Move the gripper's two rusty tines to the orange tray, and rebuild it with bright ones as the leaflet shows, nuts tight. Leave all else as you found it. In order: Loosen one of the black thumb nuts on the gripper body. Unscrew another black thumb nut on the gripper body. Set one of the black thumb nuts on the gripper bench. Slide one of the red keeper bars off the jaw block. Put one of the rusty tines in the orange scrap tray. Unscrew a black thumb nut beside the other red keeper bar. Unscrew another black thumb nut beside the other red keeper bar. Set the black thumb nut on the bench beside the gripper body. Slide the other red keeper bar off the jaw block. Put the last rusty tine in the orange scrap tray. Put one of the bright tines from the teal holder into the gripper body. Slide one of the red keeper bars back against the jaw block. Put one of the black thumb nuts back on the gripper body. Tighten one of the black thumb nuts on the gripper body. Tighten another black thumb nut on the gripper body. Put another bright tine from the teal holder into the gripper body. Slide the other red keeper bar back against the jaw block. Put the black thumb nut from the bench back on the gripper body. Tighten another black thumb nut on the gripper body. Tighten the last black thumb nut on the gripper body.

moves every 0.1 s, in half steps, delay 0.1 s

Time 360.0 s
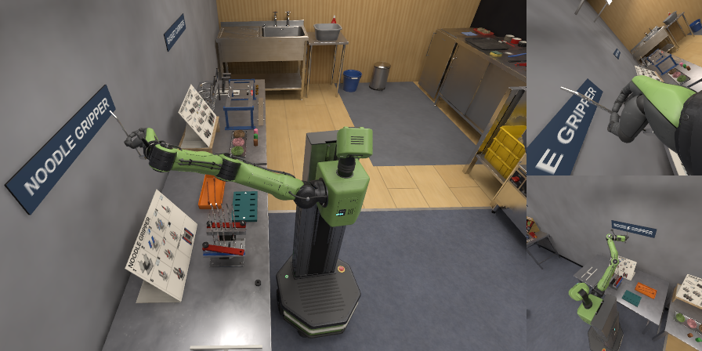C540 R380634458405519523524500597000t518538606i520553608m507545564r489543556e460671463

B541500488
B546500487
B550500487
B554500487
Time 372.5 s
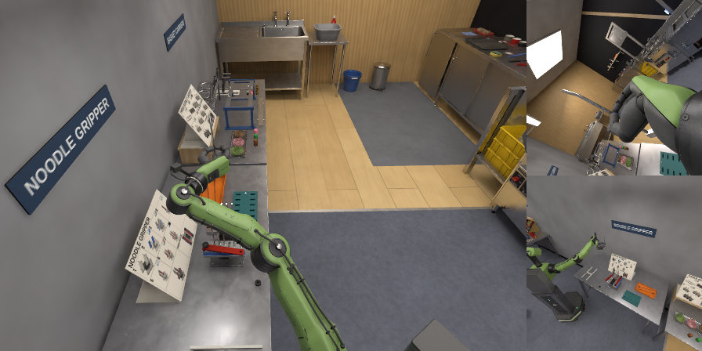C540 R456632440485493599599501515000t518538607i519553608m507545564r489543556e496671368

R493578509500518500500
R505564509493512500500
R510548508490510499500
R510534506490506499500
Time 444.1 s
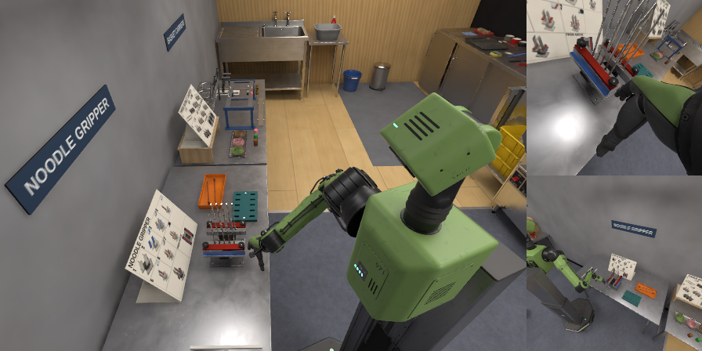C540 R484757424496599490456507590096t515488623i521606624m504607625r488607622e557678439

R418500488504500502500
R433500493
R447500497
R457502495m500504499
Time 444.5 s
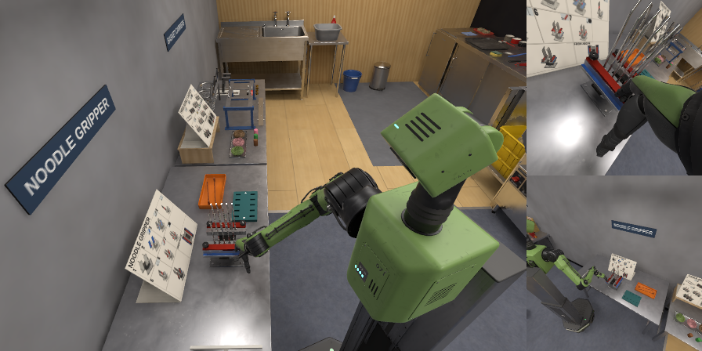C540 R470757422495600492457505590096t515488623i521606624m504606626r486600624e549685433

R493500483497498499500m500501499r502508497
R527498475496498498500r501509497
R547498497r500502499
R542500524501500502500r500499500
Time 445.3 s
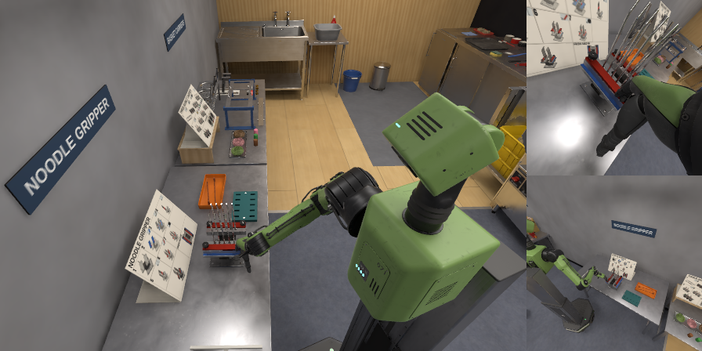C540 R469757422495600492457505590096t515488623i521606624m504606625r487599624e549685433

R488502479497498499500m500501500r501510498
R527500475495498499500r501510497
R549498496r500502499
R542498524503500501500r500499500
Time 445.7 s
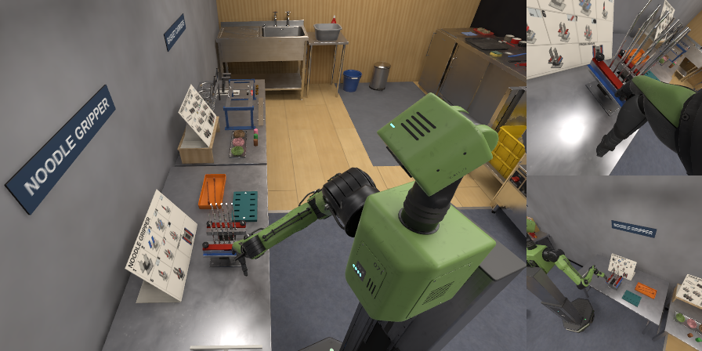C540 R473757420495599490456507590096t515488623i521606624m504606625r488609621e551685433

R505502525
R467504508503500501500
R450504497
R454502493m500504500
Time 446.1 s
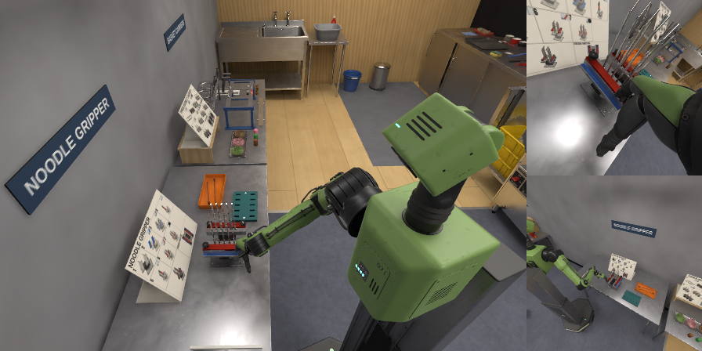C540 R469757422495600492457505590096t515488623i521606624m504606625r487599624e549685433

R489502481497498499500r501509497
R527500475495498499500r501510497
R548498495r500502499
R542498524501500502500r500499500
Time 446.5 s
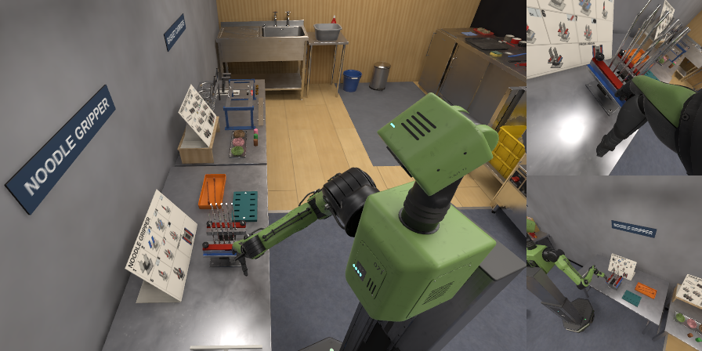C540 R474757420495599490456507590096t515488623i521606624m504607625r488608621e551685432

R505502525504500502500r500498501
R468504509
R450504497
R453504491r501504499
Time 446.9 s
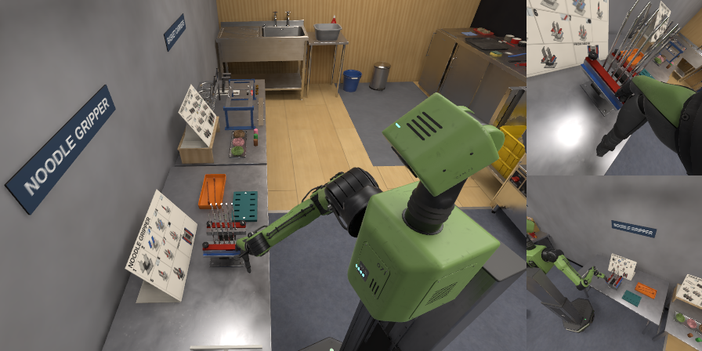C540 R470757422495600492457505590096t515488623i521606624m504606626r486598624e549685433

R486502480496498498500r502510497
R524500474r501510497
R546498496r500502499
R542498524501500502500r500499500
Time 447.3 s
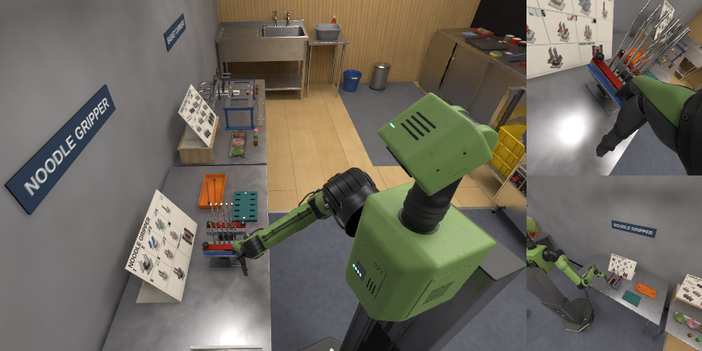C540 R473757420496599490456507590096t515488623i521606624m504607626r488609621e550685432

R508502525504500502500r500498501
R470504508
R450504497
R454506493
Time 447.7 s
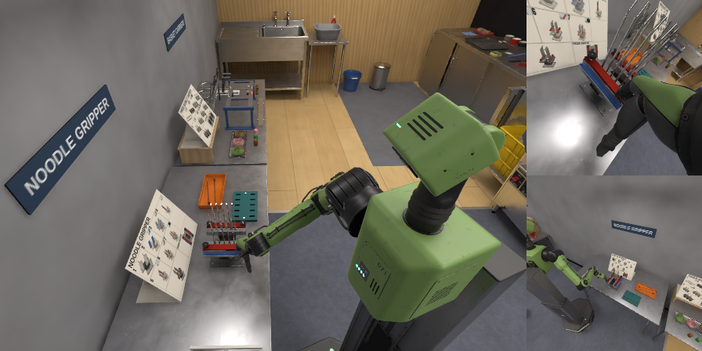C540 R471757423495600493458504591096t515488623i521606624m504604626r480599623e549684433

R506506490496496500500m501506498r505507498
R557506490493494500500m500502499r508511497
R581506503495494499500m500499500r506509497
R575502516r503501500
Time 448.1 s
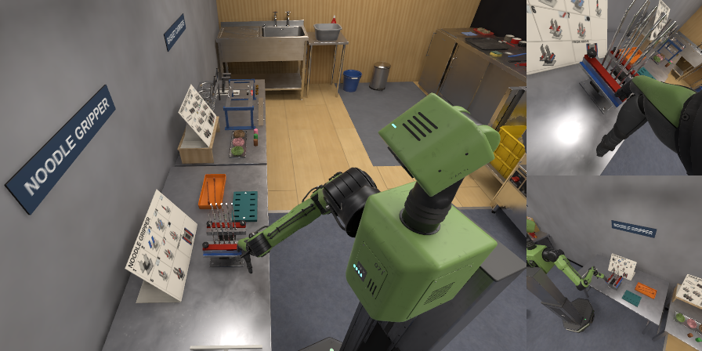C540 R479757423496599491457507590096t515488623i521606624m504607625r487609621e555681437

R551498516r501498501
R528500509
R508502502r499499500
hold
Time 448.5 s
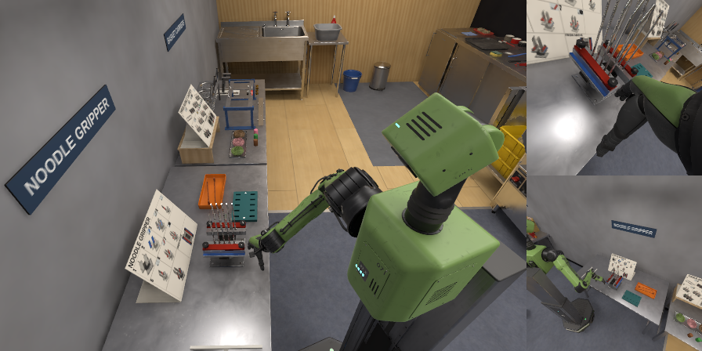C540 R487757425496599490456507590096t515488623i521606624m504606625r488607622e558676441

hold
hold
hold
hold
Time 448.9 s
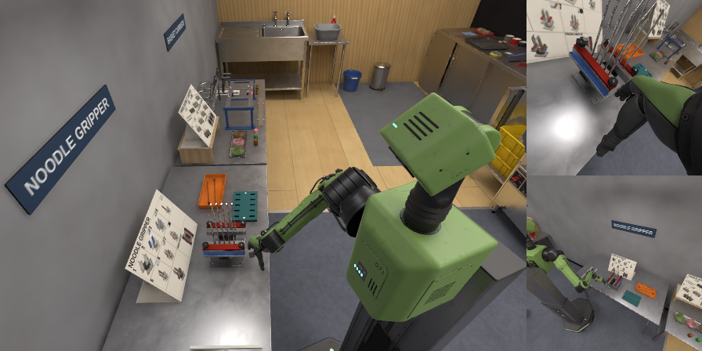C540 R487757425496599490456507590096t515488623i521606624m504606625r487607621e558676441

R458502492501500502500
R421502484
R415502483503500501500
R434500490503500501500
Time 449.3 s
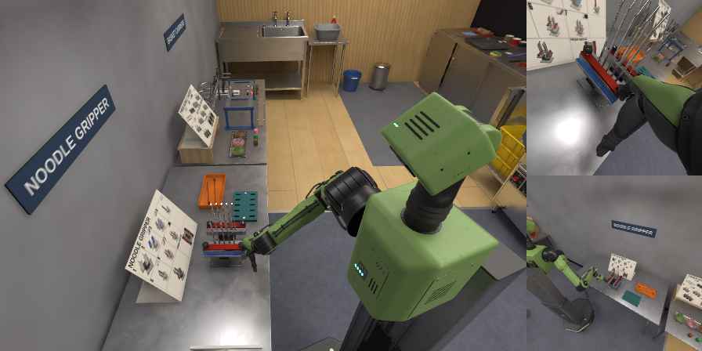C540 R474758423495600492457505590096t515488623i521606624m503602626r486605622e552683435

R447500497m501504499
R457500495m501505499
R490500483497496499500m500502500r503508498
R525500476496496498500r502509498
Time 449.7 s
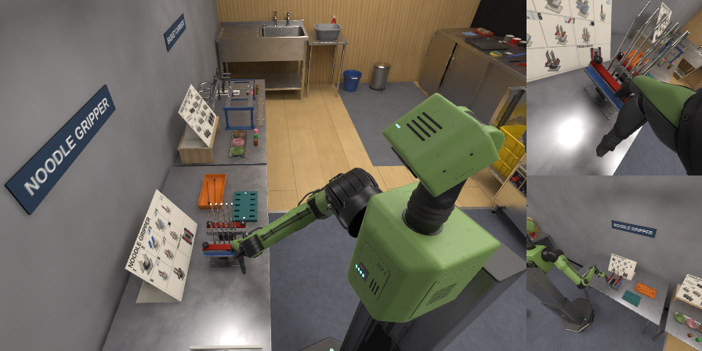C540 R468758421495599491457506590096t515488623i521606624m504607625r487606622e547686431

R547498497497498499500m500499500r501502500
R545498525501500502500m500499500r500499500
R509502527504500502500
R468504509
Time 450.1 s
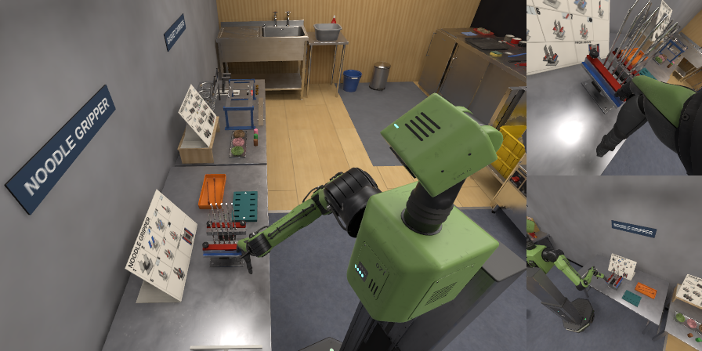C540 R474757423495599492456505590096t515488623i521606624m504602626r487605622e552683435

R450504497
R455504492m500507499
R508502490r506510498
R571502498496498498500m500501500r504511497
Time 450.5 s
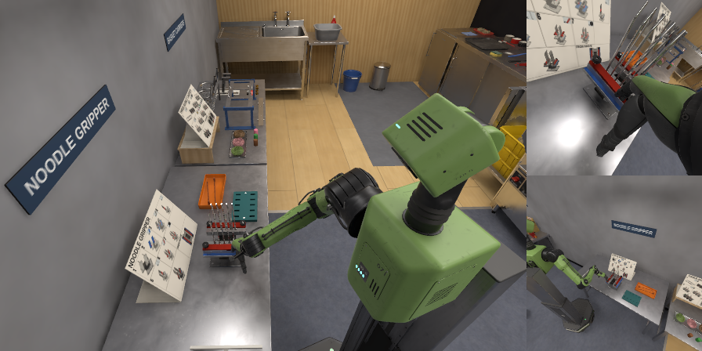C540 R472758422495600491457506590096t515488623i521606624m504607625r488604622e549685432

R594500509496498498500r502509498
R579498520m500499500r500503499
R550500517r499498501
R524502509
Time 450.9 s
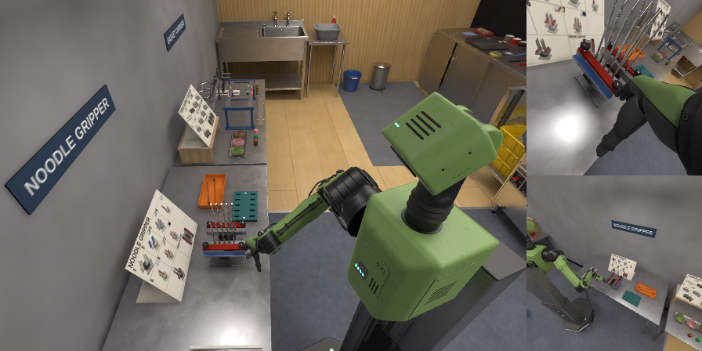C540 R486757425496599490456507590096t515488623i521606624m504606625r489610621e558677440

R505502501r499497501
hold
hold
hold
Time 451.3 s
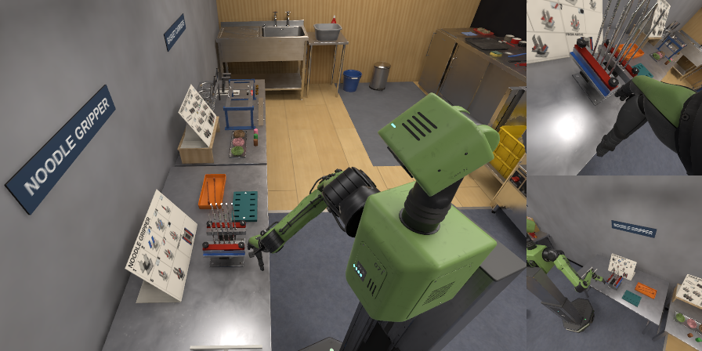C540 R486757425496599490456507589096t515488623i521606624m504606625r488607622e558676441

hold
hold
R480502470495508503500
R456504445489518504500
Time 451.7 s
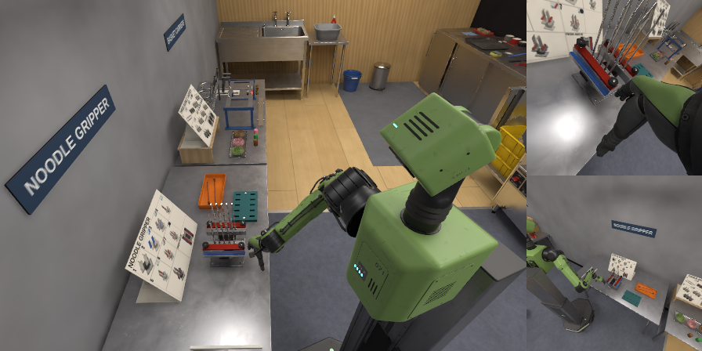C540 R485758423495599489458508590096t515488623i521606624m504606625r488607622e558678439

R419502441490524506500
R387498458496524505500
R367496479499522503500
R363494497500522500500
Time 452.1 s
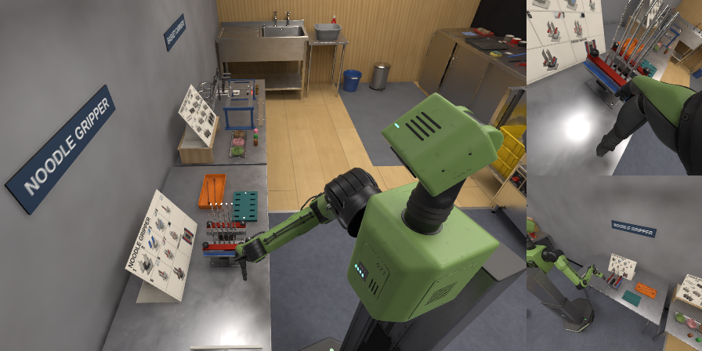C540 R461758414490598486474511596096t515488623i521606624m504606625r488607622e544691424

R378490514502522496500
R398488521503520493500
R430490523503514493500
R458492520502510496500
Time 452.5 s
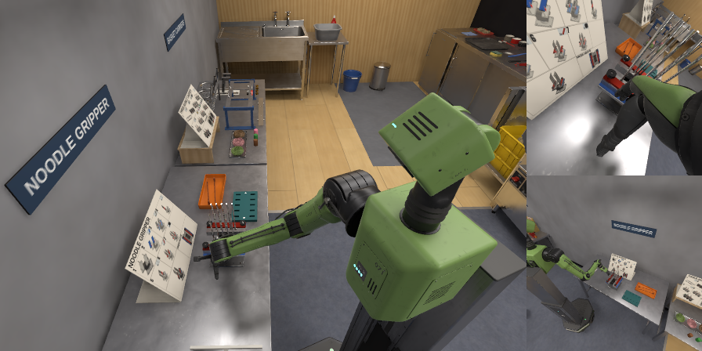C540 R442756418493599488487511599096t515488623i521606624m504606625r488607622e523692414

R483496515
hold
R502498503500500500500
hold
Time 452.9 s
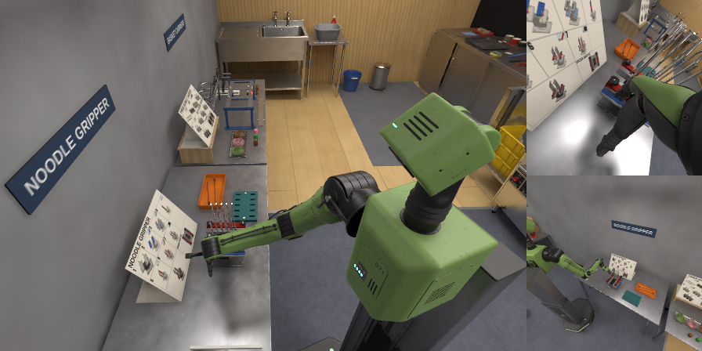C540 R441756419493599488489511599096t515488623i521606624m504606625r488607622e520692413

hold
hold
hold
R499502522503500501500
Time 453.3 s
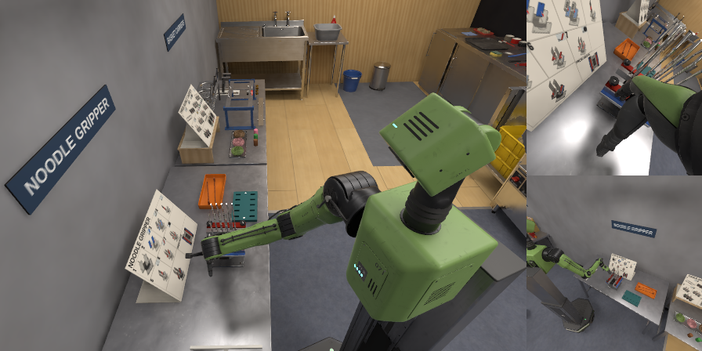C540 R441756419493599489489511599096t515488623i521606624m504606625r488607622e520692413

R488502539504500500500
R457500533502500499500
R423496508495500499500
R403494493488498500500
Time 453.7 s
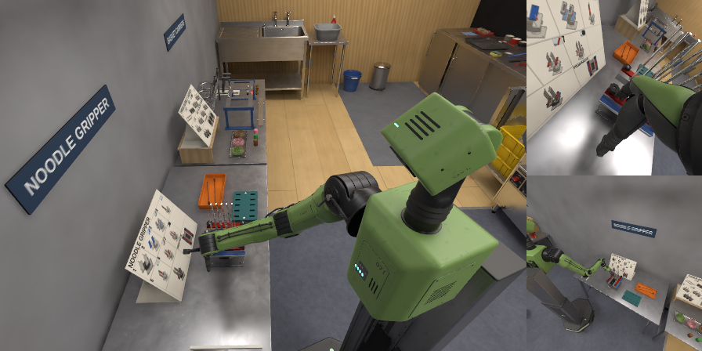C540 R434756425494599489490510599096t515488623i516598626m504606625r488607622e512689411

R401492489489498502500i506509498
R439498483492496502500m506510499
R498506478r503506498
R569508482505496501500m500501500
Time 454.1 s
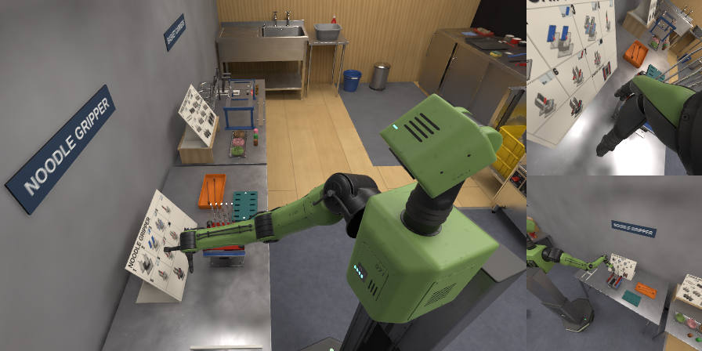C540 R424756420494598484489515598096t515488623i522605624m504607625r488607622e502686405

R606500498511498503500i500501500
R592500518511500503500
R545504529507500500500
R477506523502500499500
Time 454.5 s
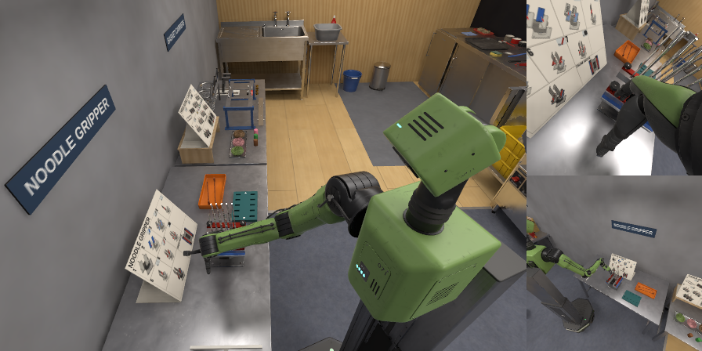C540 R439756424492599491488508599096t515488623i522606624m504607625r488607621e518690414

R425504507495500499500
R400494492490500499500
R397490487488496500500i507510498
R435496480492494502500i503507498r502500500
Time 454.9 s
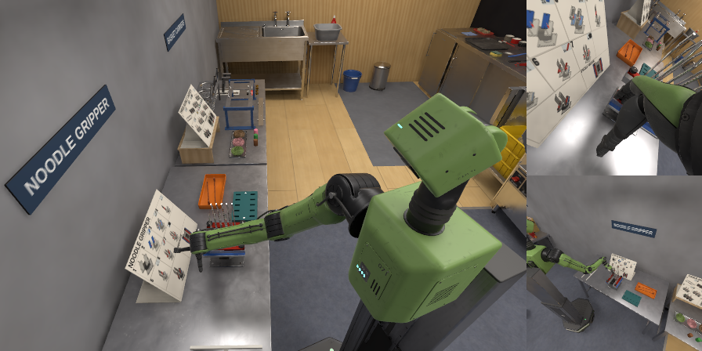C540 R423754422493599484490515598096t515488623i521606624m503605625r486604622e503685406

R494508478i500501500m503504500r503506499
R567510484505498501500m501501500r501502500
R606502498510498501500
R594500517511498503500m499499500r501499500
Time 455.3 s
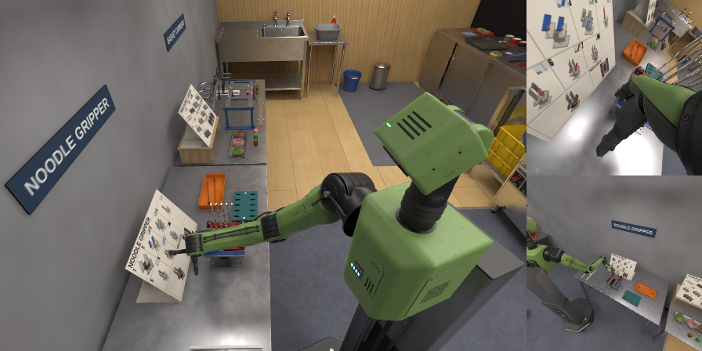C540 R436756421493599488488511599096t515488623i521606624m505607625r488608622e513690410

R546504531508500502500r500499500
R475506524502500499500
R425504507493500497500
R400494492490500499500
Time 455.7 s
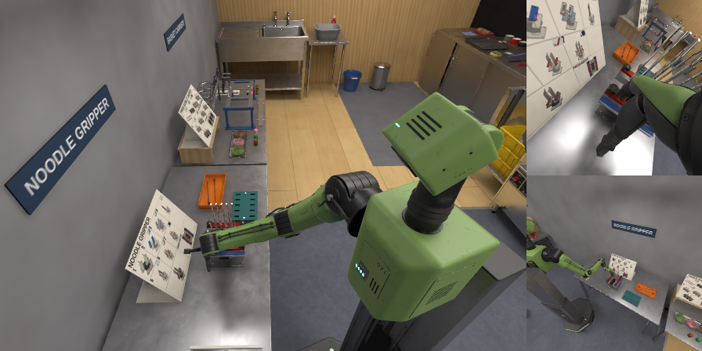C540 R434757425494599489490510599096t515488623i514597626m503606625r488607622e513689411

R398490489487498501500i506510498
R438496481i503506498m507509499
R497506476498494501500i501501500r503506498
R568508485505496501500m501501500r501502499
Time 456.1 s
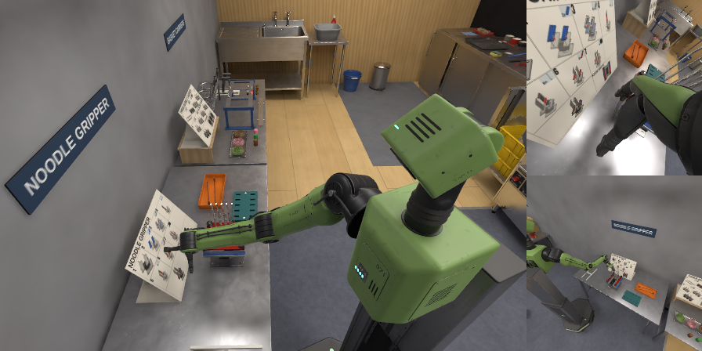C540 R423756421494598483489516598096t515488623i521605624m504607625r487606622e502686405

R604500499511498503500i500501500
R594500517511500503500
R548504530509500499500
R475506524502500499500
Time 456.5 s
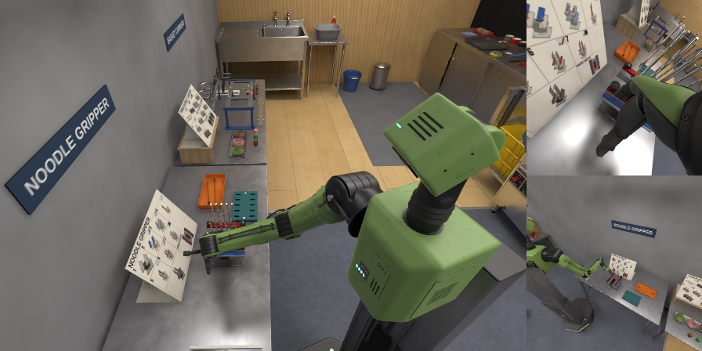C540 R440756424492599490489509599096t515488623i521605625m504607626r488607621e518691414

R423504508495500499500
R400496492490500499500
R402490488488498500500i504510497
R436496482i502506498m505510499
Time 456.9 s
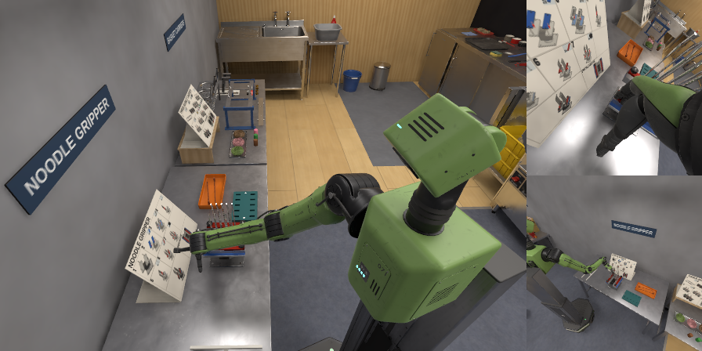C540 R423754422493598484490515598096t515488623i521604625m504605626r486604622e503685406

R495506480i500503499m502504499r503506499
R567510484504496500500i500502499m500501499r501501500
R607502497511498503500i500501500
R594500517511500503500
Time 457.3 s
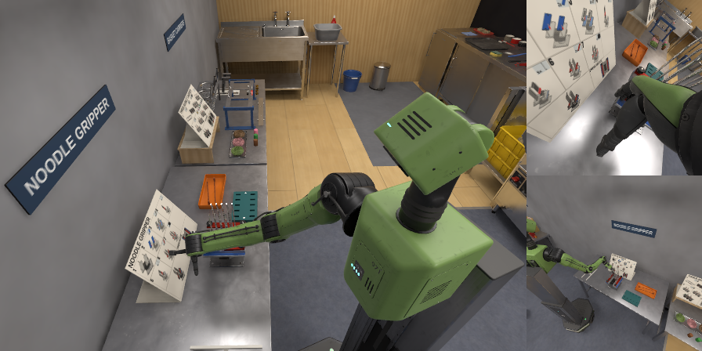C540 R433756421493599487489512599096t515488623i521606624m504607625r488607622e513690410

R546502531508500502500
R475504524502500499500
R425504507493500497500
R400496492489500497500
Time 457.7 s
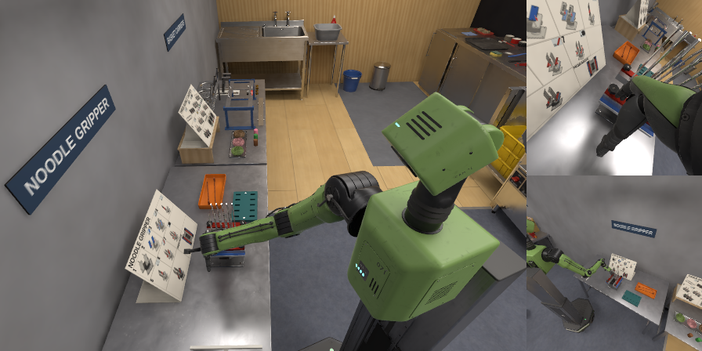C540 R432756424494599488491511599096t515488623i517598626m499604625r487607622e512689411

R398492489487496501500i506510498m501499501
R433496481i503507498m507507500
R494506478497494502500i501501500m503504500r503506498
R567510484505498501500m500501500r501502499
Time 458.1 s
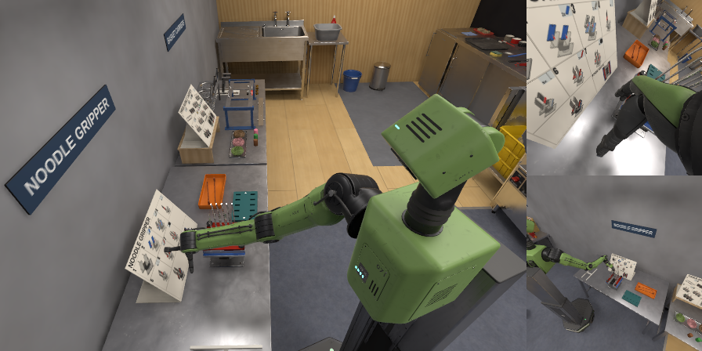C540 R424756421494598484489516598096t515488623i522606624m504607625r487607621e502686405

R606502498511498503500
R594500517511498503500
R548502530509500499500
R477506523502500499500
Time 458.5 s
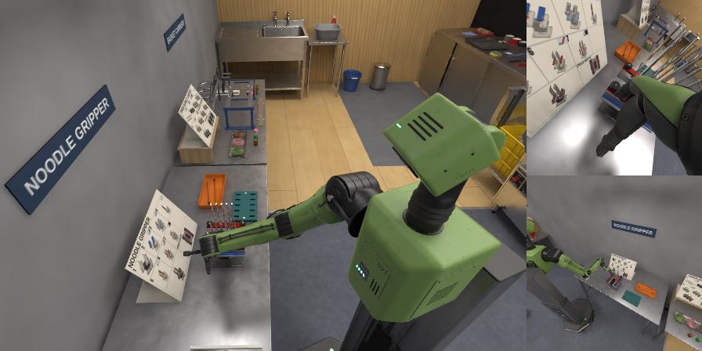C540 R440756424492599490488509599096t515488623i522606624m504607625r488607621e518691414

R425504507495500499500
R398496493490500499500
R397490487487498501500i507509498
R448496482492494502500i504507498m505508499
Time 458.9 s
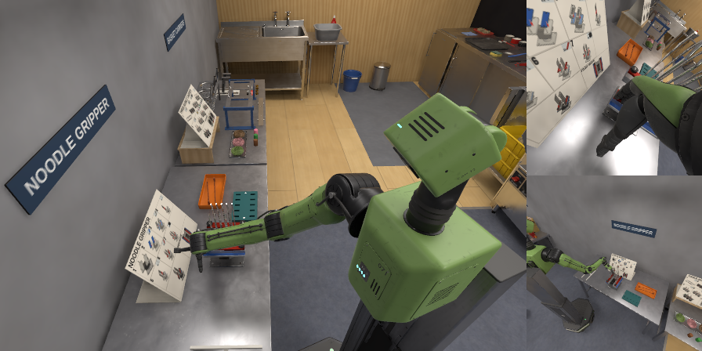C540 R423755422493598484491515598096t515488623i521606624m503605626r486604622e502685406

R518506480501494502500i501501500m503504499r503506499
R590510486507496500500m501501500r501501500
R615500497510498501500i499499500m501500500
R583500499
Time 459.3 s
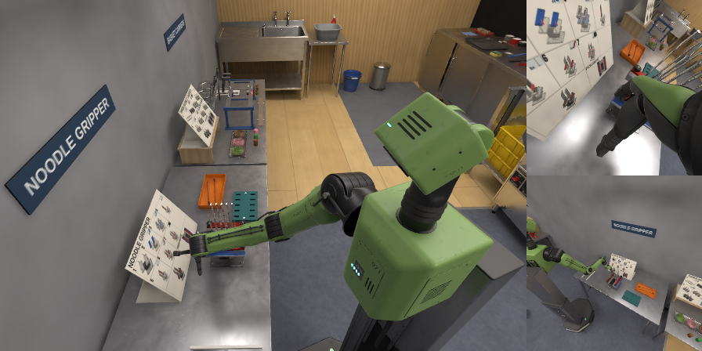C540 R440756421493599489489510599096t515488623i521605624m504607625r488607622e516691411

R530502499503500501500
hold
hold
hold
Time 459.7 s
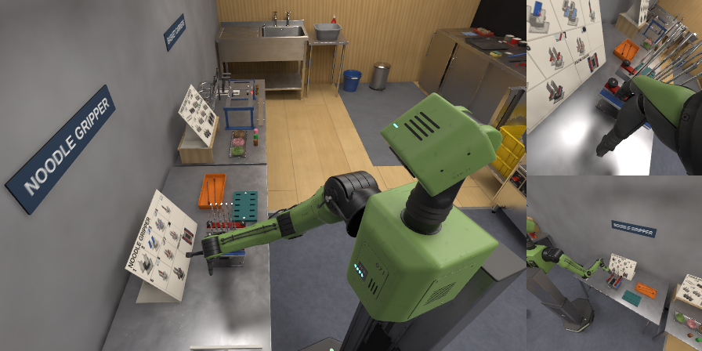C540 R440757421493599489489510599096t515488623i521606624m504607625r488607622e519691413

hold
R506496499
R505498497
hold
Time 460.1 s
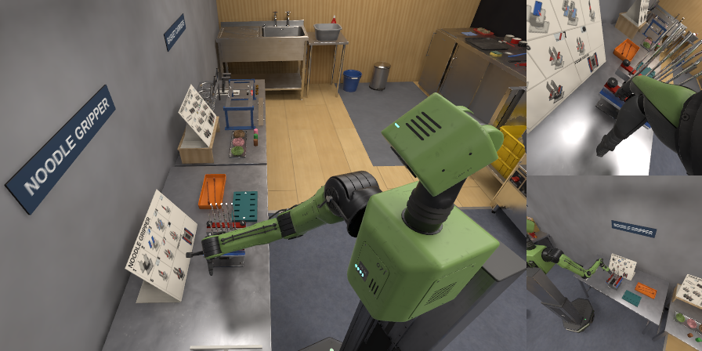C540 R441756421493599489489510599096t515488623i521606624m504607625r488607622e520691413

hold
hold
hold
R498500515503500501500
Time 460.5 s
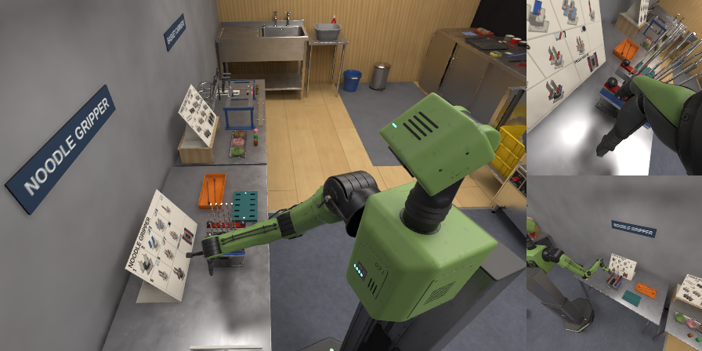C540 R441756421493599489489510599096t515488623i521606624m504607625r488607622e520692413

R488504530
R456502524500500500500
R424498505494500501500
R403492493489500502500
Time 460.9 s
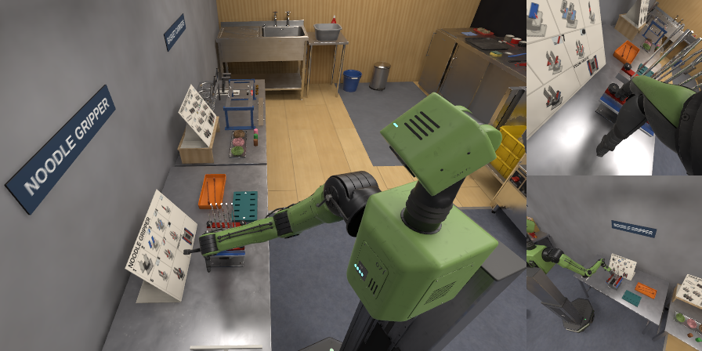C540 R433756424493599488490511599096t515488623i518599626m500603626r488607622e513689411

R399492490488498500500i506509498
R439498483i502505499m504509499r501501500
R500508477i500501500m502504499
R570508484505498501500m501500500
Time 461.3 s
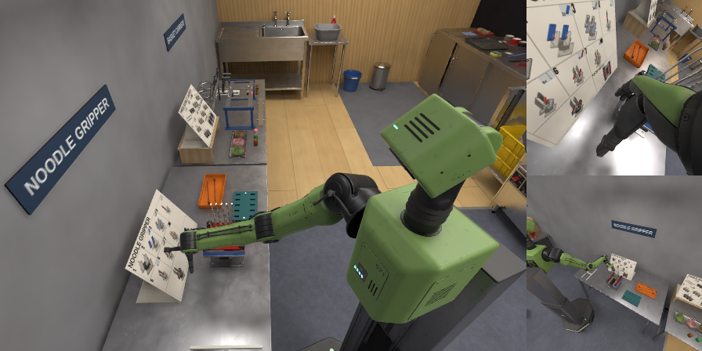C540 R423756421494598483489516598096t515488623i521607624m504607625r488607622e503686405

R606500498511498503500
R594500517511498503500i500499500m500499500
R545504529508500502500
R475506524502500499500
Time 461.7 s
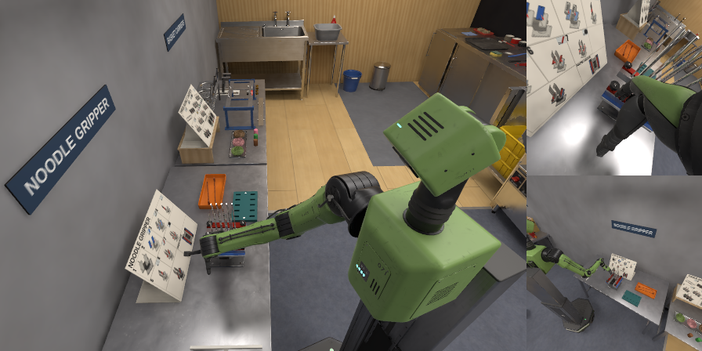C540 R440756424492599490488509599096t515488623i521605624m504606625r488607622e519691414

R425504507493500497500
R402496491490500499500
R402490488488498500500i504510498m500501500
R446498483i503505499m504511499
